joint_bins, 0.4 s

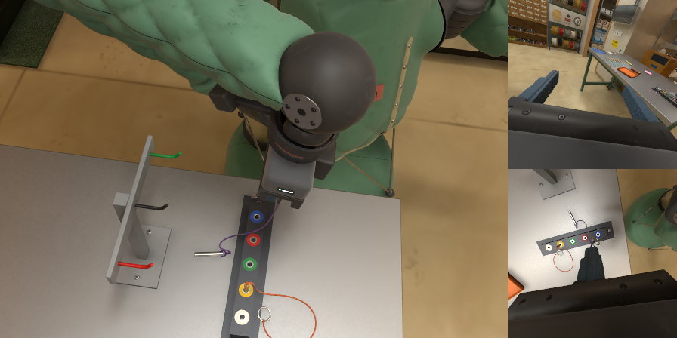R joints 31 139 0 127 -39 100 156, 339 -449 135, -11 -12 -99, -72 69 0, 0. L joints 74 37 -31 108 -87 54 2, 762 96 205, 41 -91 -7, -91 -42 5, 110. Torso joints 178. Camera 563 -647 673, -41 32 -85, 55 83 4

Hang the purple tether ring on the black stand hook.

123 130 120 100 109 156 101 0 128 128 128 128 128 128 128 255 128
